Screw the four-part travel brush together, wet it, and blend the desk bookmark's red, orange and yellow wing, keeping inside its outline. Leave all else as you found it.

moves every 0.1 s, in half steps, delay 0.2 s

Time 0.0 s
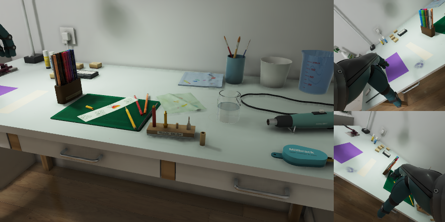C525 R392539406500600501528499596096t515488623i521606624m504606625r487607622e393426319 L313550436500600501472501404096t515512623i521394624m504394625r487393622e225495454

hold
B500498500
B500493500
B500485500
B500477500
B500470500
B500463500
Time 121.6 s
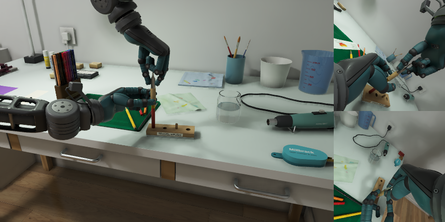C525 R492555411494600499598506479001t516535625i516558625m507544565r490542558e534477360 L490566409600504500500500400028t515475624i521432625m504431625r490460567e356547373

R499500498 L502494499
hold
hold
R500500500
hold
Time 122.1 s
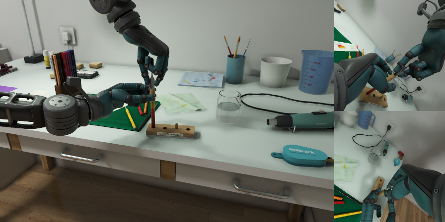C525 R492555410494600499598506479001t516535625i516558625m507544565r490542558e534477360 L490564409600503500500500400028t515475624i521432625m504431625r490460567e356547373

hold
L499500503
L500500504
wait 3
Rt499508498i500495499 Lt499495500i501502500m500503500
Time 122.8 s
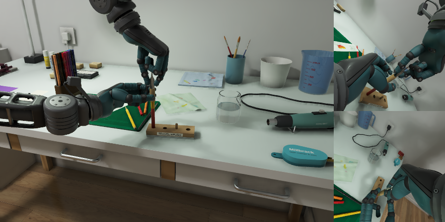C525 R492555410494600499598506479001t516535625i516558625m507544565r490542558e534477360 L490564409600503500500500400028t515475624i521432625m504431625r490460567e356547374

Lt499493500i501505499m500505498
Lt499493500i501505499m500505498
Ri501493498 Lt500492499i500505499m500505498
Lt501491499i500505499m500505498
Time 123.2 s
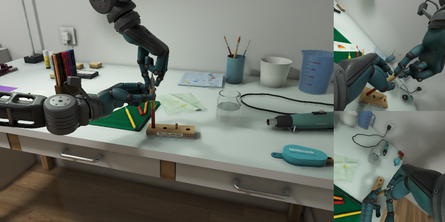C525 R492555410494600499598506479000t516536625i516559626m507544565r490542558e534477360 L490564409600503500500500400018t514469624i522436624m504436624r490460567e356547374

Lt501491499i500505499m500505498
Lt501491498i500505499m500505498
Lt501490497i500505498
Lt501489497m500505498
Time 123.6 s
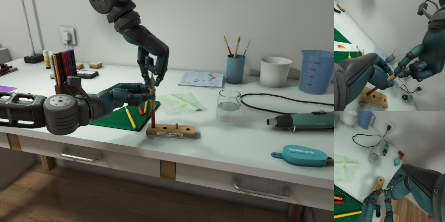C525 R492555410494600499598506479000t515536625i516559626m507544565r490542558e534477360 L490564409600503500500500400009t515464624i522439624m504439623r490460567e356547374

Lt501490497
hold
Lt502490497
hold
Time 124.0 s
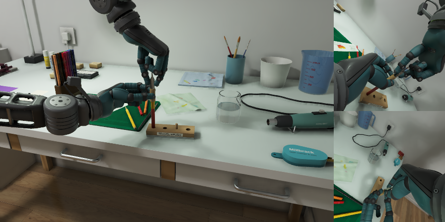C525 R492555410494600499598506479000t515536625i516559626m507544565r490542558e534477360 L490564409600503500500500400009t515464624i522440623m504440623r490460567e356547374

hold
Rt500506498i501495498
Rt500502499i500498499
Rt500499500i500501500
Rt500497500i500503500
Rt500495500i499505500
Rt500490500i499510500m500499503r500499503
Rt499493500i499506500m500500505r500499505
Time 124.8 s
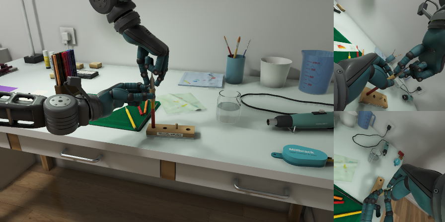C525 R492555410493600499598506479005t515533625i516561625m507544565r490542558e534477360 L490564409600503500500500400009t515464624i522440624m504440623r490460567e356547374

Rt500496500i500503500m500500504r500499506
hold
Rm500500502r500500503
hold
